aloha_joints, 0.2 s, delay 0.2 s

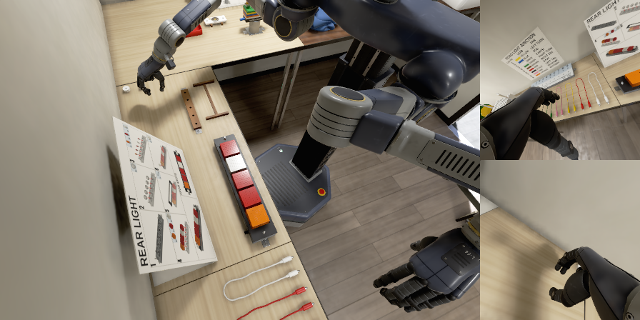R joints 81 92 -106 90 67 -44 43, 503 -477 87, 0 0 -100, 93 -37 0, 35, tips 15 22 125, 24 71 125, 7 71 126, -10 40 66, -21 39 59. L joints -5 110 74 101 -75 -106 -92, 401 437 298, 0 0 -100, -100 0 0, 96, tips 15 12 123, 21 -106 124, 4 -106 125, -13 -107 122, -28 -104 102. Torso joints 540. Base. Camera 693 272 792, -33 -36 -87, -79 61 4
[-0.087, 1.915, 1.287, 1.768, -1.312, -1.845, -1.613, 1.00, 0.015, 0.012, 0.123, 0.021, -0.106, 0.124, 0.004, -0.106, 0.125, -0.013, -0.107, 0.122, -0.028, -0.104, 0.102, 1.419, 1.610, -1.843, 1.568, 1.176, -0.766, 0.749, 0.36, 0.015, 0.022, 0.125, 0.024, 0.071, 0.125, 0.007, 0.071, 0.126, -0.010, 0.040, 0.066, -0.021, 0.039, 0.059, 0.540, 0.000, 0.000, 0.000]

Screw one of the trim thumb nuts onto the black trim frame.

[-0.087, 1.918, 1.284, 1.766, -1.314, -1.846, -1.610, 1.00, 0.015, 0.012, 0.123, 0.021, -0.106, 0.124, 0.004, -0.106, 0.125, -0.013, -0.107, 0.122, -0.028, -0.104, 0.102, 1.409, 1.540, -1.800, 1.235, 1.420, -0.719, 0.328, 0.36, 0.015, 0.022, 0.125, 0.024, 0.072, 0.126, 0.007, 0.072, 0.126, -0.010, 0.040, 0.067, -0.021, 0.039, 0.059, 0.539, 0.000, 0.000, 0.000]
